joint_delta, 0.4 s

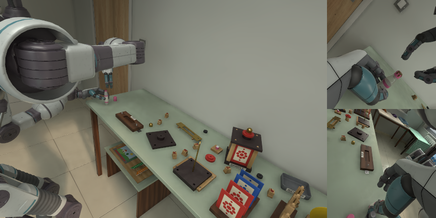R joints 110 -3 -98 68 -74 111 31, 655 158 166, 7 3 -100, -74 -67 -7, 40, tips 21 28 153, 34 89 155, 9 88 154. L joints 17 14 10 105 85 -53 16, 637 189 57, 16 -97 -17, -99 -17 1, 20, tips 21 -37 153, 33 -78 154, 9 -78 154. Torso joints 481. Base. Camera -213 -753 649, 78 41 -47, 51 -86 10

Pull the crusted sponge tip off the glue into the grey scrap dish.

R490471510439581489616500t500500500i500500500 L500500500499500500499485t501475492i499514495m499512495
